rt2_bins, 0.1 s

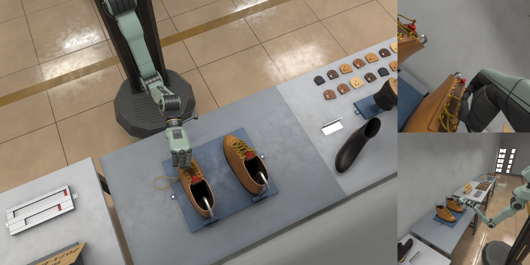R 766 104 149, 71 -13 -69, 70 7 71, 0, tips 22 48 129, 25 63 131, 8 53 79, -14 50 70. Camera 1082 100 1236, -38 8 -92, 23 97 -2

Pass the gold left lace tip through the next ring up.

0 129 130 128 128 128 128 254 128 128 128 128 128 128 128 128 128 128 128 128
